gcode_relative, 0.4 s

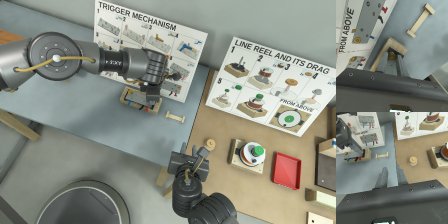R 538 -221 146, 69 32 -65, 42 -91 0, 24. L 634 10 65, -1 -1 -100, -78 -63 1, 24. Base. Camera 309 -231 843, 37 18 -91, 61 -79 9

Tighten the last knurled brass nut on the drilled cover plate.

T2 G91 G1 X-3.4 Y6.1 Z27.7 A-1.4 B-1.5 C-0.5 S23.7
